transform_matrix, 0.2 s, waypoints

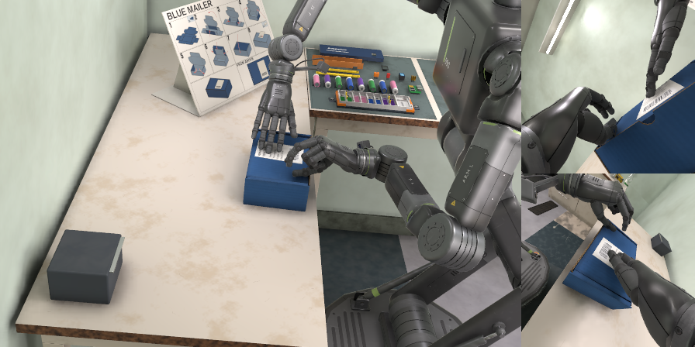R 430 -107 881, 1 -2 -100, 14 99 -2, 30, tips 56 104 74, 27 143 97, 2 154 101, -18 144 99, -40 124 84. L 401 85 915, 83 18 -52, -53 3 -85, 18, tips 15 -31 124, 24 -64 125, 6 -64 125, -10 -40 66, -21 -39 60. Base. Camera 550 1309 1694, -5 -83 -55, -100 0 9
right matrix: -0.990 0.138 0.007 0.430 0.138 0.990 -0.024 -0.107 -0.011 -0.023 -1.000 0.881; gripper: 0.030; thumb: 0.056 0.104 0.074; index: 0.027 0.143 0.097; middle: 0.002 0.154 0.101; ring: -0.018 0.144 0.099; little: -0.040 0.124 0.084
left matrix: 0.137 -0.534 0.835 0.401 -0.983 0.033 0.183 0.085 -0.125 -0.845 -0.520 0.915; gripper: 0.018; thumb: 0.015 -0.031 0.124; index: 0.024 -0.064 0.125; middle: 0.006 -0.064 0.125; ring: -0.010 -0.040 0.066; little: -0.021 -0.039 0.060
base: 0.000 0.000 0.000

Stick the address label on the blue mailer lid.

right matrix: -0.987 0.163 -0.014 0.432 0.164 0.984 -0.066 -0.114 0.003 -0.067 -0.998 0.893; gripper: 0.022; thumb: 0.056 0.104 0.075; middle: -0.006 0.138 0.115; ring: -0.018 0.143 0.098
left matrix: 0.133 -0.546 0.827 0.402 -0.982 0.038 0.184 0.089 -0.132 -0.837 -0.531 0.926; gripper: 0.066; thumb: 0.017 0.011 0.122; index: 0.024 -0.075 0.125; middle: 0.006 -0.076 0.125
